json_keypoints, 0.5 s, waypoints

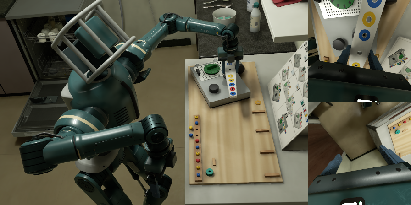R 382 -292 338, 0 0 -100, 0 100 0, 110. L 403 494 149, 0 0 -100, 96 29 0, 49. Base. Camera 709 -885 1236, -35 66 -66, 92 36 -13
{"right": {"points": [381.8, -292.0, 458.3, 381.8, -357.0, 338.3, 381.8, -227.0, 338.3]}, "left": {"points": [403.4, 493.8, 269.4, 436.1, 504.2, 149.4, 370.3, 484.0, 149.5]}, "base": [0.0, 0.0, 0.000]}

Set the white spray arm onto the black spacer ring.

{"right": {"points": [381.7, -292.1, 458.4, 381.6, -357.1, 338.4, 381.7, -227.1, 338.4]}, "left": {"points": [386.6, 515.7, 263.0, 410.8, 533.1, 143.0, 362.3, 498.7, 143.0]}, "base": [-0.1, 0.1, 0.000]}
